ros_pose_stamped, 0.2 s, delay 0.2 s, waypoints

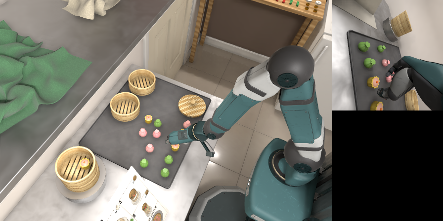R 464 36 73, 18 -33 -93, 84 55 -3, 25, tips 15 19 124, 15 75 125, 6 43 74. Base. Camera 300 545 1016, 24 -54 -81, -87 -49 7
pose: {position: {x: 0.4641, y: 0.0362, z: 0.0733}, orientation: {x: 0.465, y: 0.865, z: -0.103, w: 0.158}}
gripper: {position: 0.0246}
thumb: {thumb_x: 0.0150, thumb_y: 0.0193, thumb_z: 0.1238}
index: {index_x: 0.0154, index_y: 0.0745, index_z: 0.1252}
middle: {middle_x: 0.0061, middle_y: 0.0433, middle_z: 0.0739}
base: {forward: 0.0000, left: 0.0000, turn_left: 0.000}

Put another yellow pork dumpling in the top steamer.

pose: {position: {x: 0.4641, y: 0.0362, z: 0.0653}, orientation: {x: 0.463, y: 0.866, z: -0.103, w: 0.156}}
gripper: {position: 0.0248}
thumb: {thumb_x: 0.0151, thumb_y: 0.0196, thumb_z: 0.1238}
index: {index_x: 0.0154, index_y: 0.0735, index_z: 0.1252}
middle: {middle_x: 0.0061, middle_y: 0.0435, middle_z: 0.0733}
base: {forward: 0.0005, left: 0.0000, turn_left: 0.000}
